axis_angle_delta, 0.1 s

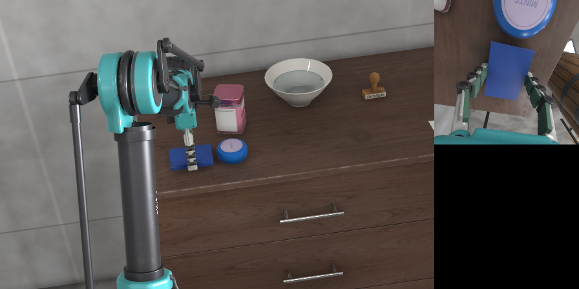R 723 309 28, 0 0 -100, -71 -70 0, 72. Camera -319 -766 1174, 58 55 -60, 63 -77 -10

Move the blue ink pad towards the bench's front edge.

position: 0.1 0.1 -0.9; rotation: -0.74 0.63 0.23 0.1; gripper: 6.2
